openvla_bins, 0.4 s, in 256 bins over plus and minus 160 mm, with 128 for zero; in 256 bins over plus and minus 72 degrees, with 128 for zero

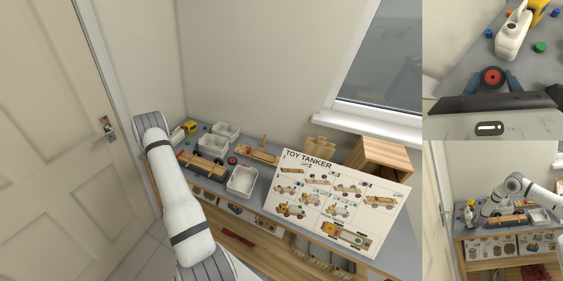R -294 58 1114, -1 1 100, 100 -3 1, 56. Base. Head -51 39. Camera 1533, 0 -78 -63

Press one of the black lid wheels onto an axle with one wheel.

147 125 72 125 129 85 107 128 128 128 128 128
